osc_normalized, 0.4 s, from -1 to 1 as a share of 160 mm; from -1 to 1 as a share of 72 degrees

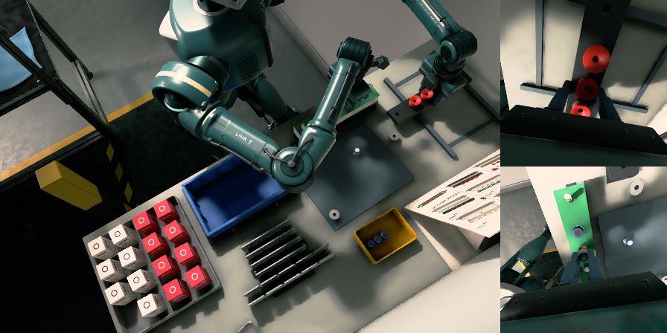R 373 8 109, 0 0 -100, 83 -56 0, 16. L 582 149 53, 0 0 -100, 82 -57 0, 48. Base. Camera 479 -546 1028, -26 28 -92, 89 43 -13

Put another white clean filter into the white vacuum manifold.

[-0.004, -0.002, -0.098, 0.000, 0.000, 0.000, 0.99, 0.000, 0.000, 0.000, 0.000, 0.000, 0.000, 0.31, 0.000, 0.000, 0.000]
